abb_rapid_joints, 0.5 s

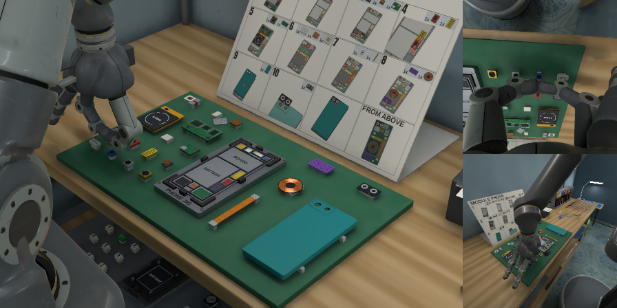R joints -27 38 27 108 -38 47 -40, 408 391 46, 0 0 -100, -10 99 0, 0, tips 0 -14 155, 30 121 160, 0 6 155, -30 121 160. Torso joints 777. Base. Camera -72 -533 692, 52 65 -55, 77 -63 -2
MoveAbsJ [-26.7,37.6,27.1,107.7,-37.8,47.5,-39.6], vmax, fine, tool0;
g_MoveTo 0.0;
Set_thumb [0.0,-14.0,154.9];
Set_index [30.3,120.7,160.4];
Set_middle [0.0,6.1,154.6];
Set_ring [-30.3,120.7,160.4];
Set_torso [776.8];
Set_base [0.0,0.0,0.0];

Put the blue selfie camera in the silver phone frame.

MoveAbsJ [-27.6,39.3,25.9,107.8,-38.1,45.3,-37.2], vmax, fine, tool0;
g_MoveTo 12.6;
Set_thumb [0.0,-19.1,157.8];
Set_index [30.3,125.4,155.9];
Set_middle [0.0,16.9,160.0];
Set_ring [-30.3,125.4,155.9];
Set_base [-0.1,0.0,0.0];
